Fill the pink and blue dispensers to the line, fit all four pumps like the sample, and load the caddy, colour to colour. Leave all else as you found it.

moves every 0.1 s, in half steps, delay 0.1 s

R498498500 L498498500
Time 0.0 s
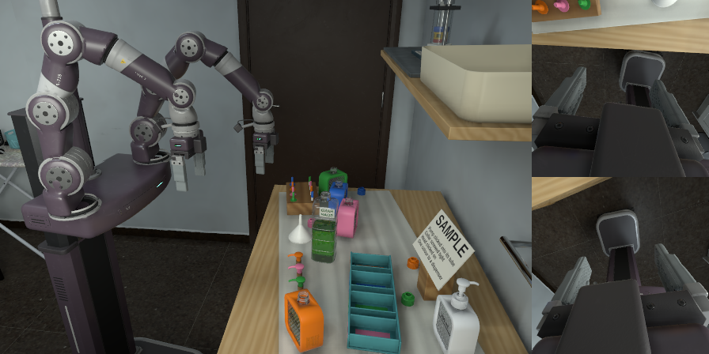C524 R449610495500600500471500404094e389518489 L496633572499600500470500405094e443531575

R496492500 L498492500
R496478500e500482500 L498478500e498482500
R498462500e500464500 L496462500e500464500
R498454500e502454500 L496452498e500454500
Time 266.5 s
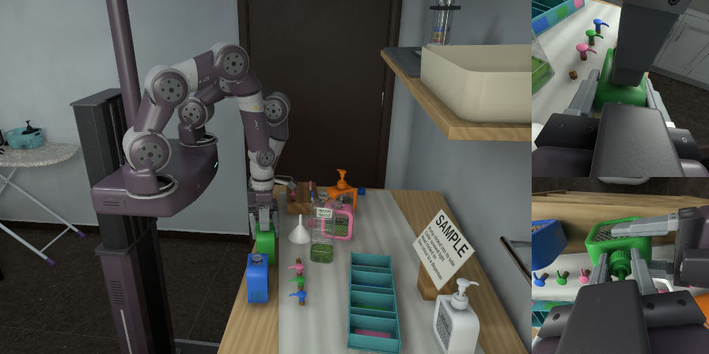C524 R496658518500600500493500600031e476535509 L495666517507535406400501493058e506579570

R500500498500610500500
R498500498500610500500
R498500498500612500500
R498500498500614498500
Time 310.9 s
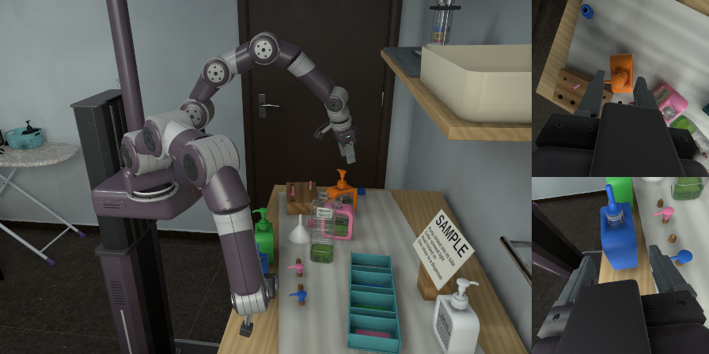C524 R490662458501550587600500499080e472569428 L570631582526594522521517404044e500535575

L544570585496496488500
L544572583494498488500
L542572581494498486500
L540572579494498486500
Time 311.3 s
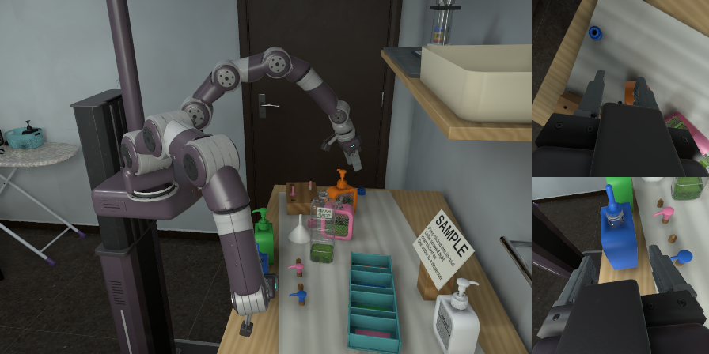C524 R490662458501550587600500498080e472569428 L580646599533593519525511404044e508547585

L538572577494500488500
L538568575494500490500
L534562569494500490500
L531554561496500490500
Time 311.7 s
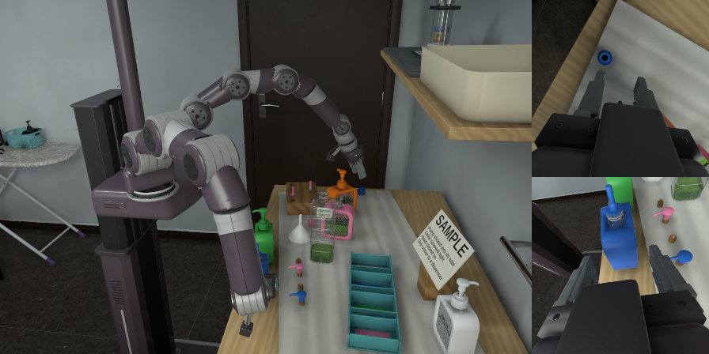C524 R490662458501550587600500498080e472569428 L589661614539591515526505404044e514563595

L525546553496500492500
L517534538
L508516520
hold
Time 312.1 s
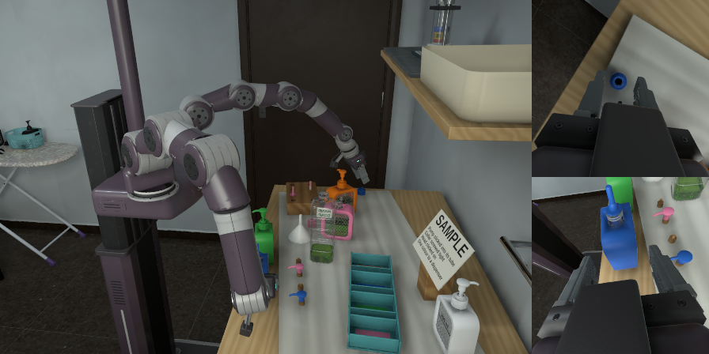C524 R490662458501550587600500499080e472569428 L595671624543590512526500404044e515578602

L498498500
L498498500500498498500
hold
hold
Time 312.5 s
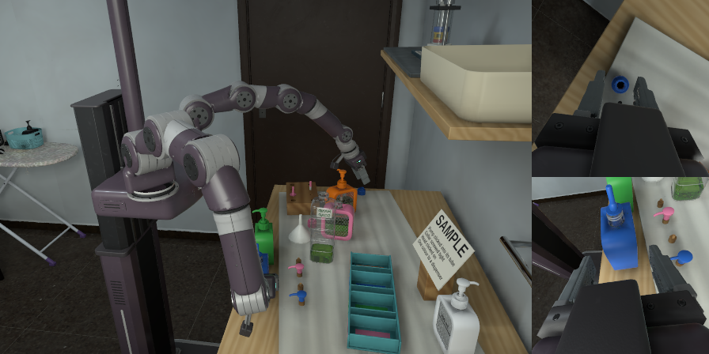C524 R490662458501550587600500499080e472569428 L595671625543589512527500404044e515579603

hold
hold
hold
L496520494
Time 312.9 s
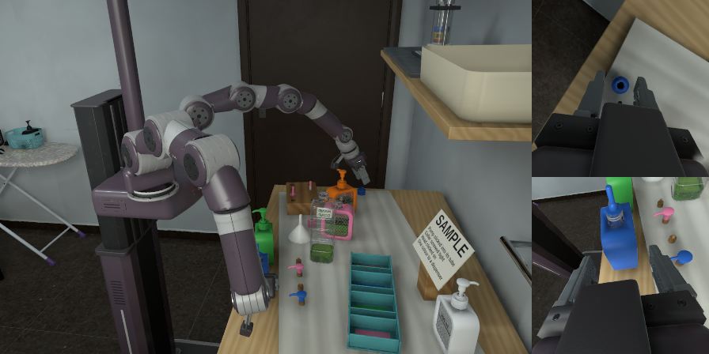C524 R490662458501550587600500499080e472569428 L595671625544589513527500404044e515579603

L496542492
L498548494
L498542498
L498532500
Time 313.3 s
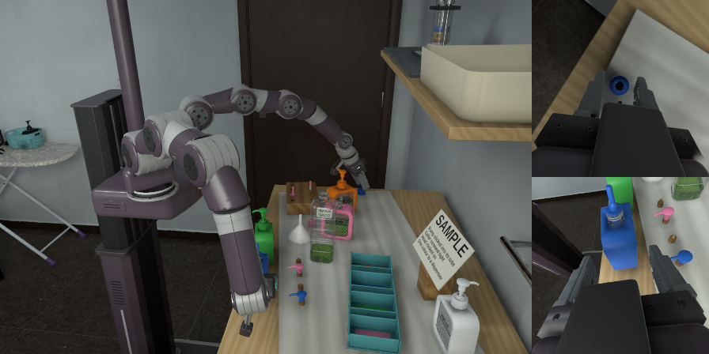C524 R490662458501550587600500499080e472569428 L595678624543589513527500404044e516585602

L498522500
L498512500
L498506500
L498502500
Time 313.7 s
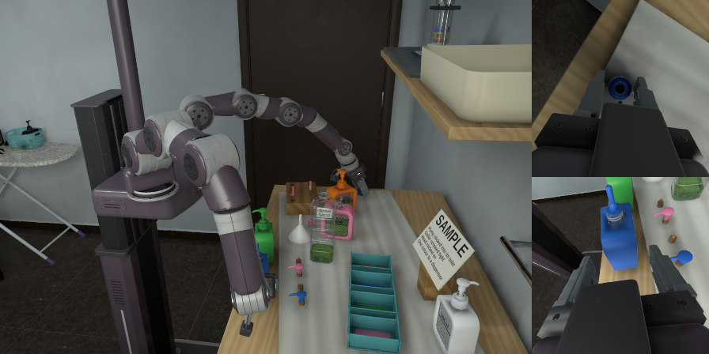C524 R490662458501550587600500499080e472569428 L595684624544589513527500404044e516591602

hold
hold
L498500500500500500460
L498500500500502500460
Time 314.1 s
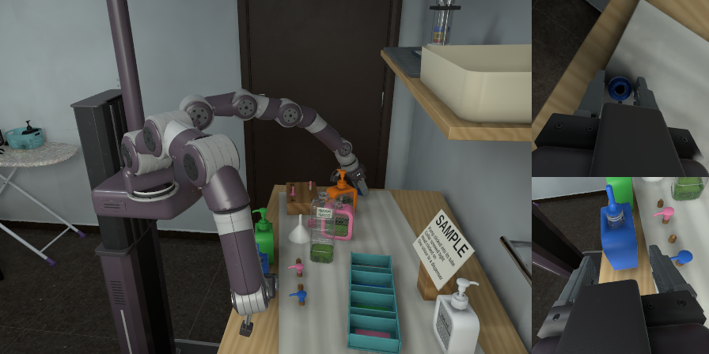C524 R490662458501550587600500499080e472569428 L595684624544589513527500404044e516591602

L496500502500500500470
L496500502500500500500
hold
hold
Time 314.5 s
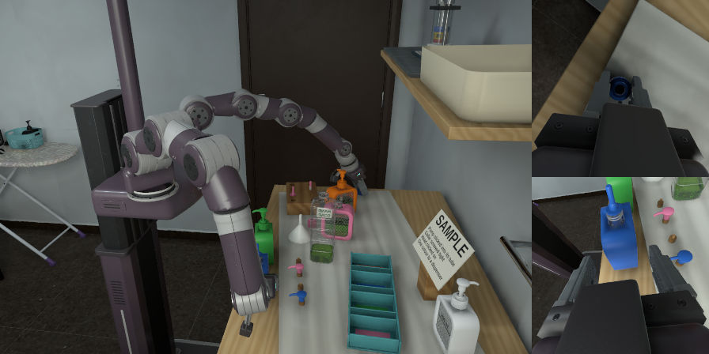C524 R490662458501550587600500499080e472569428 L595684624544589512527500404030e516591602

hold
hold
hold
hold
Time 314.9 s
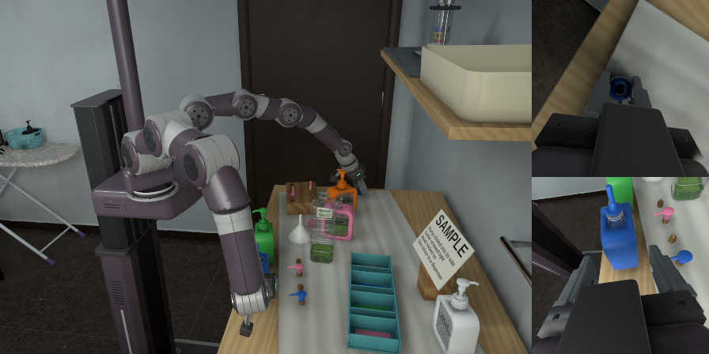C524 R490662458501550587600500499080e472569428 L595684624544589512527500404030e516591602

hold
hold
hold
hold
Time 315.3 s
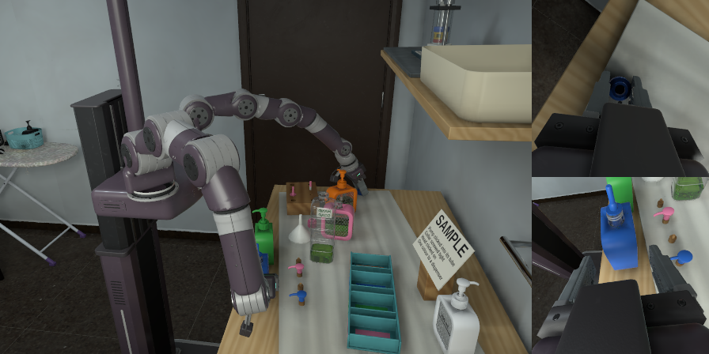C524 R490662458501550587600500499080e472569428 L595684624544589512527500404030e516591602

hold
hold
hold
hold
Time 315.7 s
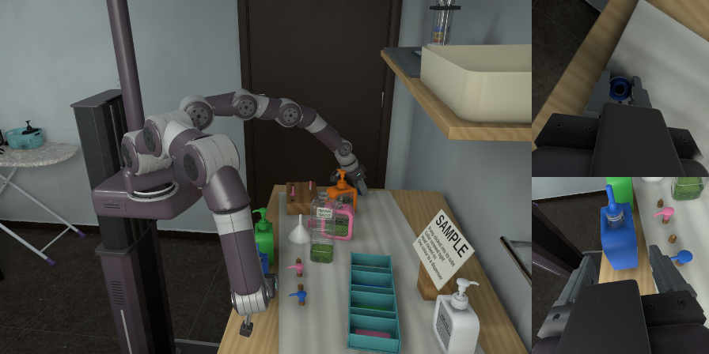C524 R490662458501550587600500499080e472569428 L595684624544589512527500404030e516591602

hold
hold
hold
hold
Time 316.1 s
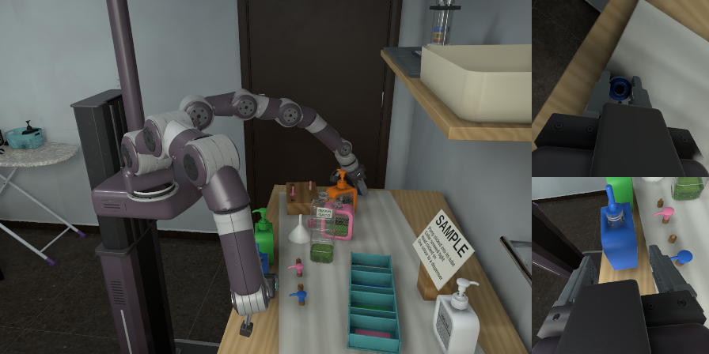C524 R490662458501550587600500499080e472569428 L595684624544589512527500404030e516591602

hold
hold
hold
hold
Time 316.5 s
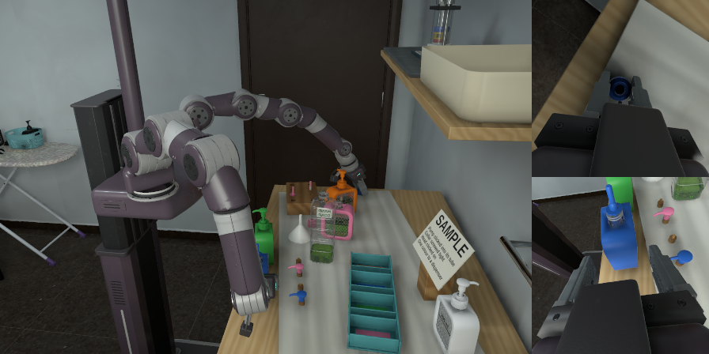C524 R490662458501550587600500499080e472569428 L595684624544589512527500404030e516591602

hold
hold
hold
hold
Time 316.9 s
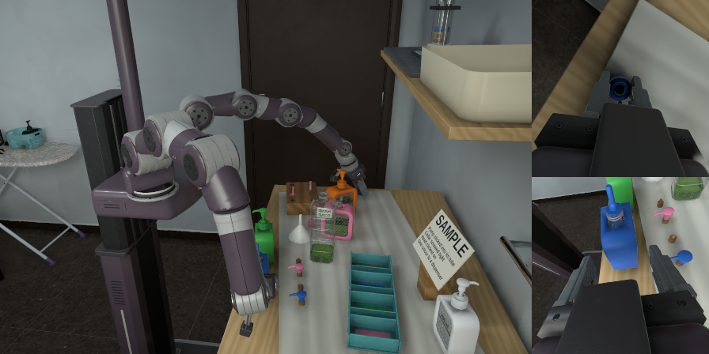C524 R490662458501550587600500499080e472569428 L595684624544589512527500404030e516591602

hold
hold
hold
hold
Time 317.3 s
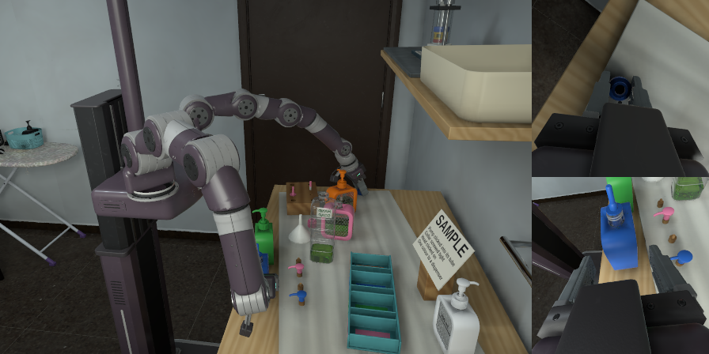C524 R490662458501550587600500499080e472569428 L595684624544589512527500404030e516591602

hold
hold
hold
hold
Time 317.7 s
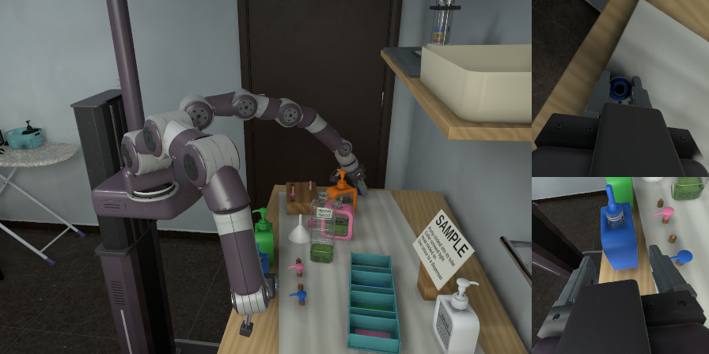C524 R490662458501550587600500499080e472569428 L595684624544589512527500404030e516591602

Re502502498 Le506498500
hold
L498492500
L498466500
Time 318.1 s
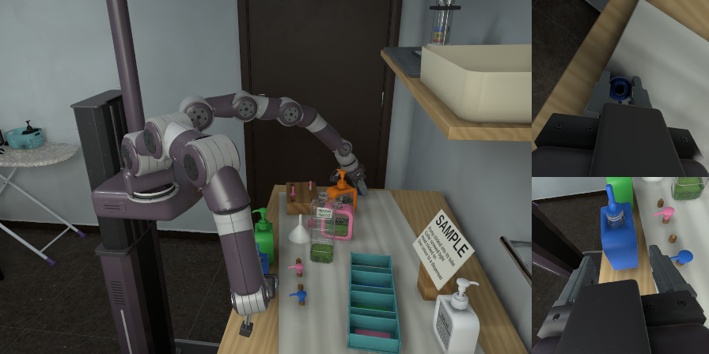C524 R490662458501550587600500499080e473569428 L595684624544589512527500404030e516590602

L498434500500500502500
L494408496496496508500
L486398488492492516500
L473400473489488524500
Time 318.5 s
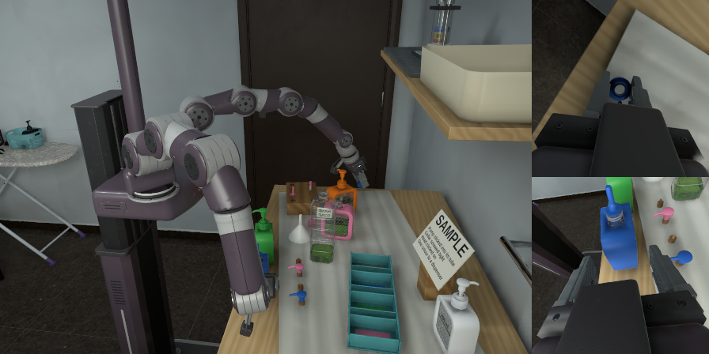C524 R490662458501550587600500499080e472569428 L595673624542590512528500404030e516579602

L457410461487484530500
L435430453485482534500
L415452450483484534500
L399472450483484532500
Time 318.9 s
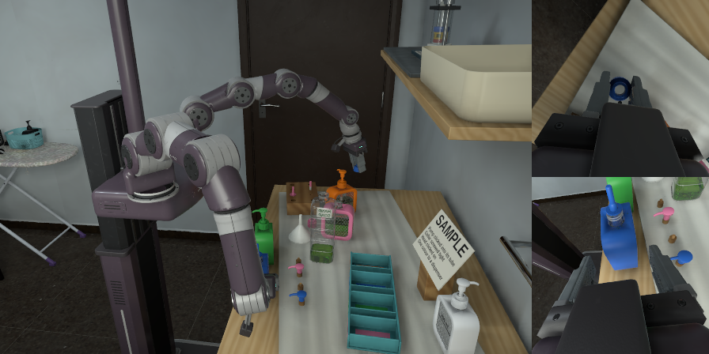C524 R490662458501550587600500499080e473569428 L587655617523597508538499408030e515563599

L391484452485484532500
L387496451489486530500
L389504454493490524500
L393510454496492516500
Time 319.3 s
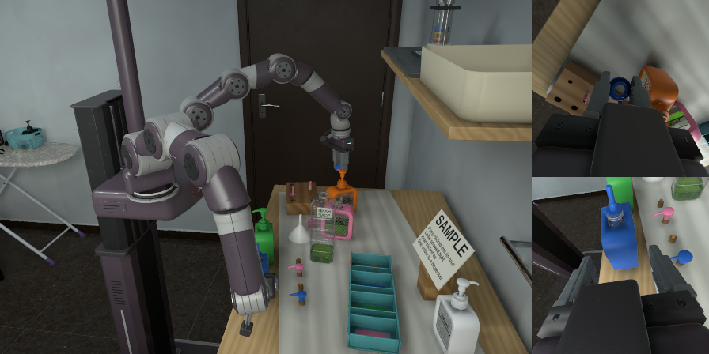C524 R490662458501550587600500499080e473569428 L565652607502600501548499412030e510551596

L393514454498496510500
L397518452500500502500
L403522450502504492500
L411528444502508484500
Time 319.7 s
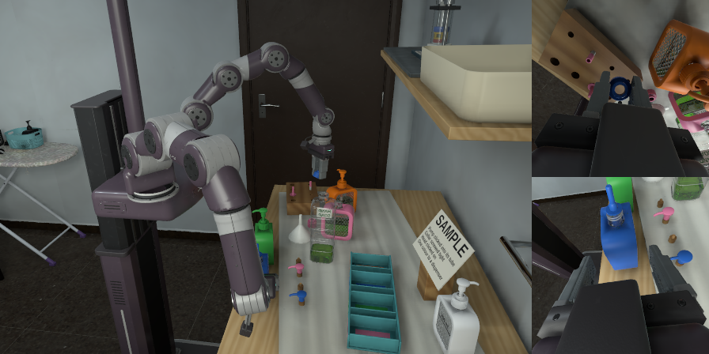C524 R490662458501550587600500499080e473569428 L543655598496600500551502414030e504541591

L417534440502512478500
L427538434503516472500
L440540431503518470500
L450544429509518468500
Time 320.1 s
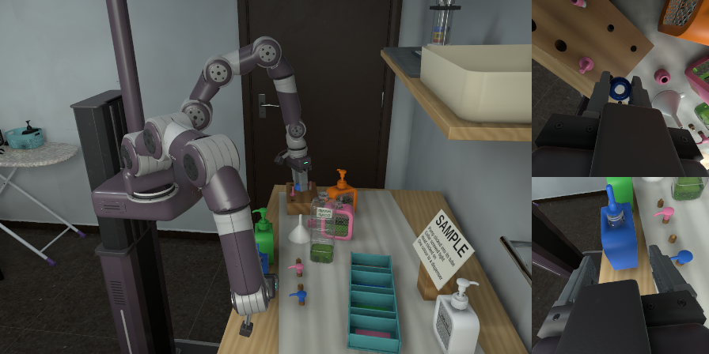C524 R490662458501550587600500499080e473569428 L526662586511599501543496410030e499538584

L459546433515516468500
L471548441517514470500
L481550452517512474500
L489552470514508480500
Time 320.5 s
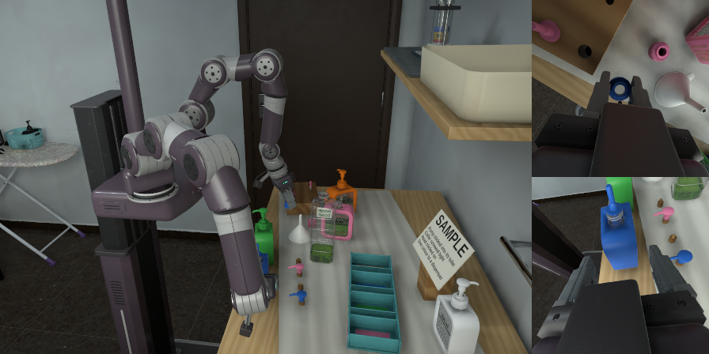C524 R490662458501550587600500499080e473569428 L517671572533594507531497405030e501547568

L494548486508504486500
L498528496504502492500
hold
L498500502
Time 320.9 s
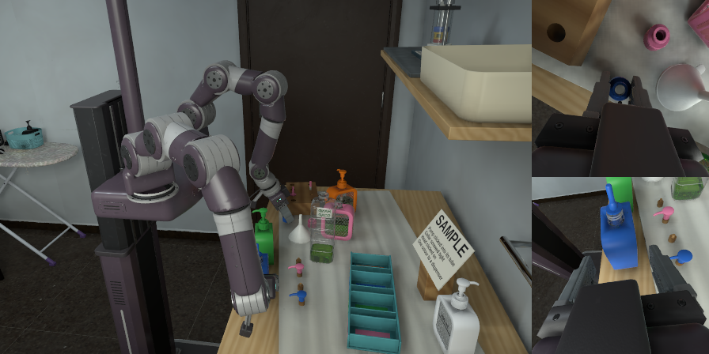C524 R490662458501550587600500499080e473569428 L516680567543589513527501404030e502560556

hold
L500500502
hold
L500506502
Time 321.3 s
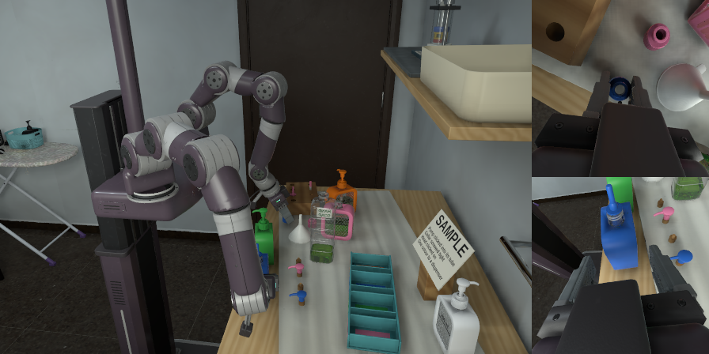C524 R490662458501550587600500499080e473569428 L516681567544589513527501404030e502561556

L498514502
L498516502
L500512502
L498508502
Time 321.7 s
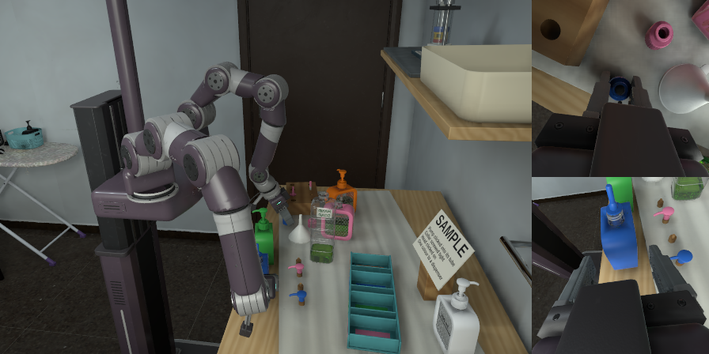C524 R490662458501550587600500499080e473569428 L516683567544589513527501404030e502563556

L498506502500500500514
hold
L498508502
hold
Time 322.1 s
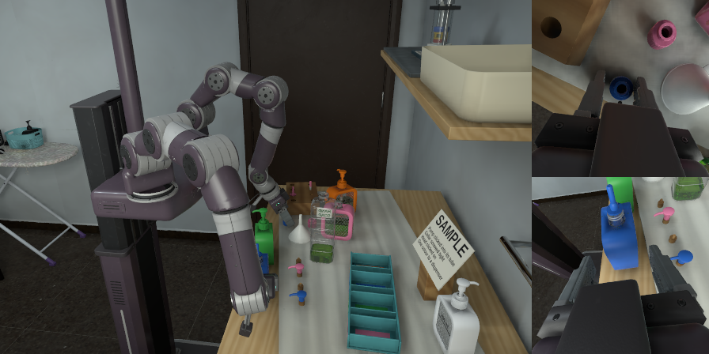C524 R490662458501550587600500499080e473569428 L516684568544589513527501404044e503564556

hold
hold
hold
hold
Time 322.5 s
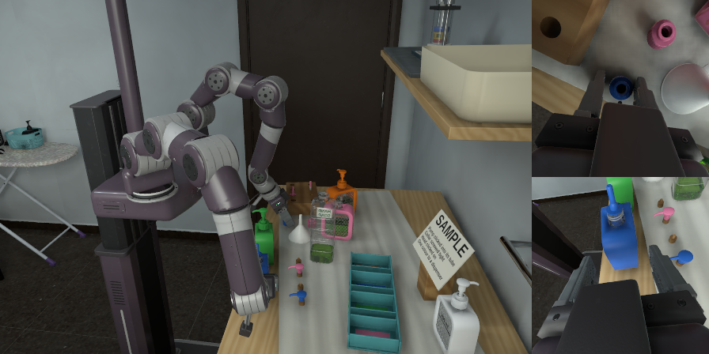C524 R490662458501550587600500499080e473569428 L516684568544589513527500404043e503564556

hold
hold
hold
hold
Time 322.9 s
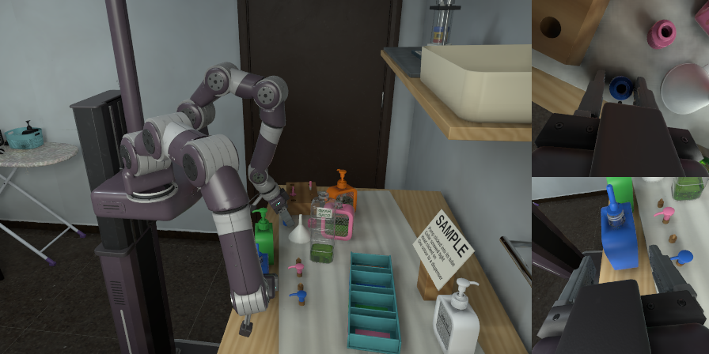C524 R490662458501550587600500499080e473569428 L516684568544589513527500404043e503564556

hold
hold
hold
hold
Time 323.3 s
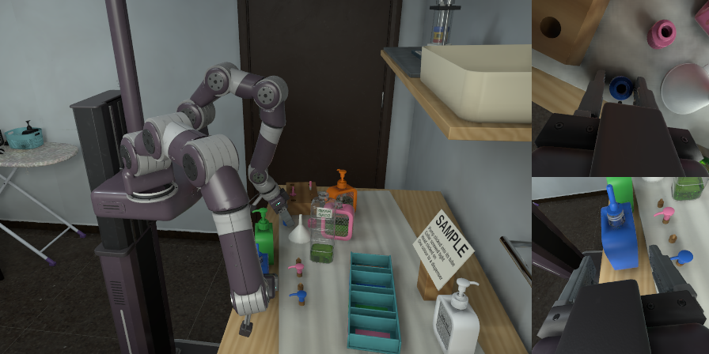C524 R490662458501550587600500499080e473569428 L516684568544589513527500404043e503564556

hold
hold
hold
hold
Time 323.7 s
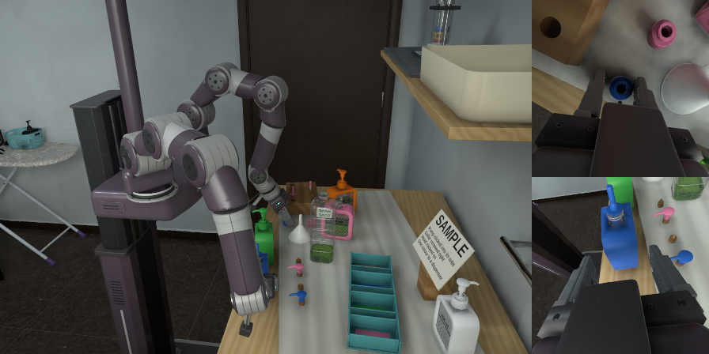C524 R490662458501550587600500499080e473569428 L516684568544589513527500404043e503564556

hold
hold
hold
hold
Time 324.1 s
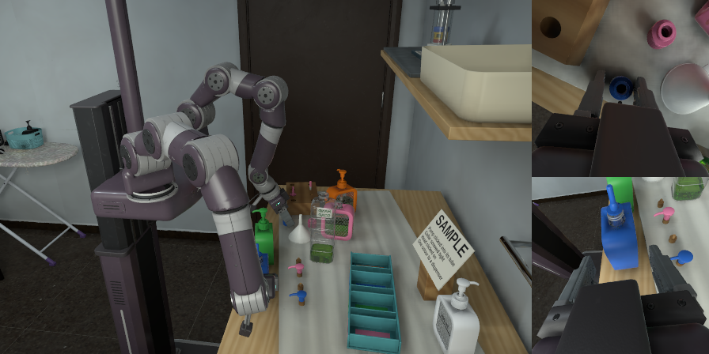C524 R490662458501550587600500499080e473569428 L516684568544589513527500404043e503564556

hold
hold
hold
hold
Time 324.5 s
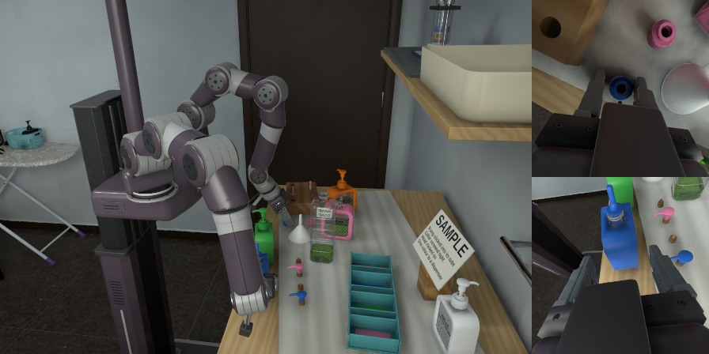C524 R490662458501550587600500499080e473569428 L516684568544589513527500404043e503564556

hold
hold
hold
hold
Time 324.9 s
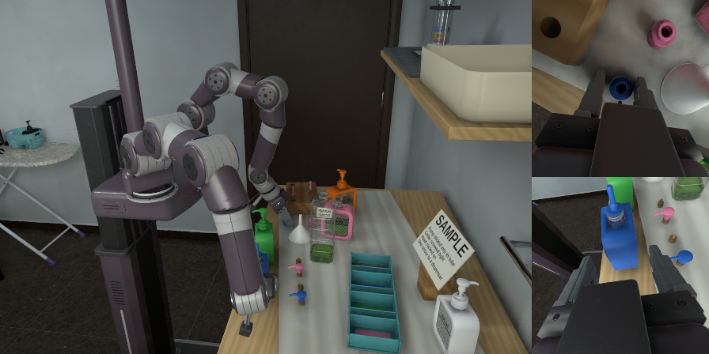C524 R490662458501550587600500499080e473569428 L516684568544589513527500404043e503564556

hold
hold
hold
hold
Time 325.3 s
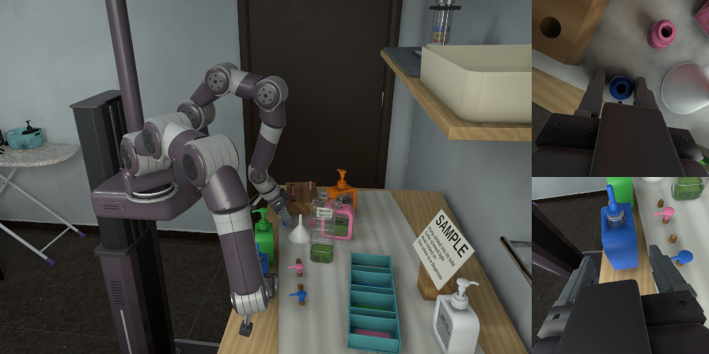C524 R490662458501550587600500499080e473569428 L516684568544589513527500404043e503564556

hold
hold
hold
hold
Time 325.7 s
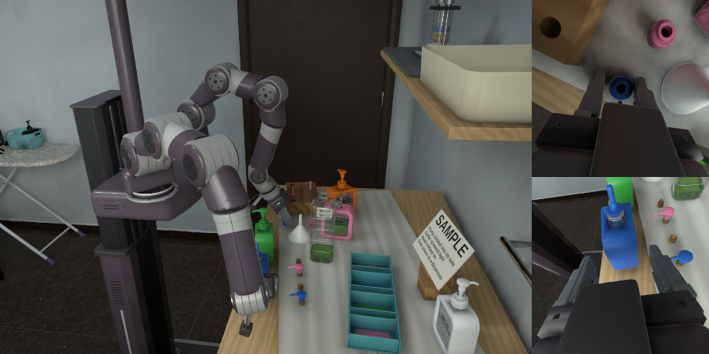C524 R490662458501550587600500499080e473569428 L516684568544589513527500404043e503564556

hold
hold
hold
hold
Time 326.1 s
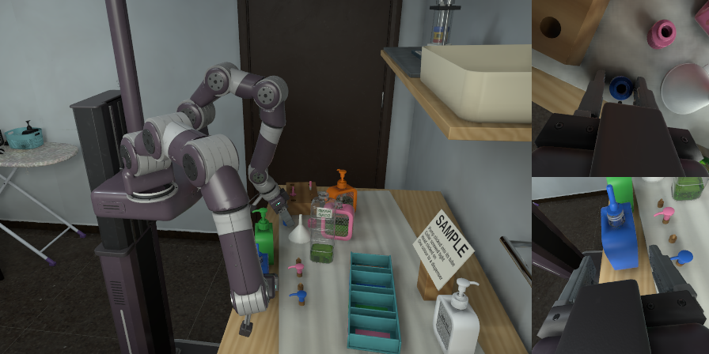C524 R490662458501550587600500499080e473569428 L516684568544589513527500404043e503564556

L502502500
L502480500
L500454500498496502500
L494444502492482510500
